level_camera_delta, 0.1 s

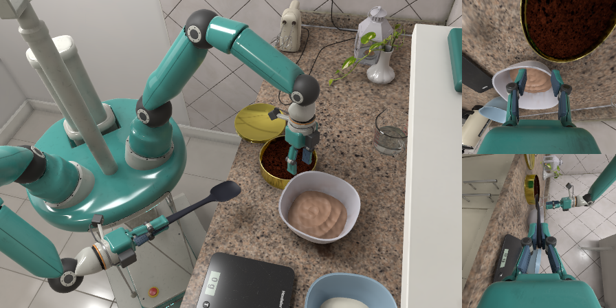R -243 835 461, 77 21 60, 17 -98 13, 7. L 110 862 642, -1 99 -16, 75 12 65, 46. Camera 989, -7 78 62, 100 9 0

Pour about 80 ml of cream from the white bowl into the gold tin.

R500500500500500500494 L550497481488501498500
